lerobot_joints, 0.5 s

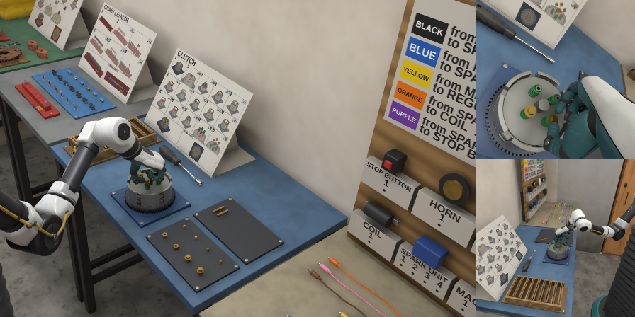R joints 22 6 93 -17 -90 39, 517 -327 949, -6 4 -100, 72 -69 -7, 6, tips 18 32 106, 18 62 108, 6 43 74, -10 41 66, -21 40 59. Torso joints 432. Base. Camera -544 -845 1852, 80 20 -57, 28 -96 7
{"j1.pos": 22.4, "j2.pos": 5.6, "j3.pos": 92.7, "j4.pos": -16.7, "j5.pos": -90.0, "j6.pos": 38.6, "grip.pos": 6, "thumb_x.pos": 17.8, "thumb_y.pos": 31.9, "thumb_z.pos": 106.1, "index_x.pos": 17.8, "index_y.pos": 62.4, "index_z.pos": 108.0, "middle_x.pos": 6.0, "middle_y.pos": 43.1, "middle_z.pos": 74.0, "ring_x.pos": -9.6, "ring_y.pos": 40.6, "ring_z.pos": 66.3, "little_x.pos": -21.0, "little_y.pos": 39.5, "little_z.pos": 59.3, "t1.pos": 431.7, "forward.pos": 0.0, "left.pos": 0.0, "turn_left.pos": 0.0}

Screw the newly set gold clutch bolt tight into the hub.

{"j1.pos": 19.5, "j2.pos": 18.2, "j3.pos": 98.6, "j4.pos": 18.5, "j5.pos": -84.5, "j6.pos": 1.3, "grip.pos": 1, "thumb_x.pos": 17.8, "thumb_y.pos": 32.3, "thumb_z.pos": 106.4, "index_x.pos": 19.1, "index_y.pos": 53.4, "index_z.pos": 108.2, "middle_x.pos": 6.0, "middle_y.pos": 43.3, "middle_z.pos": 74.4, "ring_x.pos": -9.6, "ring_y.pos": 40.6, "ring_z.pos": 66.4, "little_x.pos": -20.8, "little_y.pos": 39.5, "little_z.pos": 59.3, "t1.pos": 431.7, "forward.pos": 0.0, "left.pos": 0.0, "turn_left.pos": 0.0}
